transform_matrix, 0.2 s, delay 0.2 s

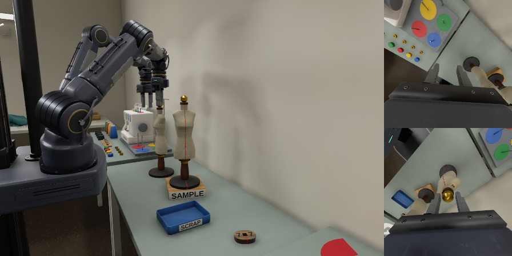R 465 135 359, 0 0 -100, 58 81 0, 37. L 473 369 332, 0 0 -100, 49 -87 1, 44. Base. Camera 71 -928 429, 47 87 -17, 88 -47 0
right matrix: -0.812 0.584 -0.002 0.465 0.584 0.812 -0.004 0.135 -0.001 -0.004 -1.000 0.359; gripper: 0.037
left matrix: 0.869 0.494 0.003 0.473 0.494 -0.869 -0.004 0.369 0.001 0.005 -1.000 0.332; gripper: 0.044
base: 0.000 0.000 0.000

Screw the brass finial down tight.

right matrix: -0.947 0.321 -0.001 0.464 0.321 0.947 -0.006 0.136 0.000 -0.006 -1.000 0.359; gripper: 0.032
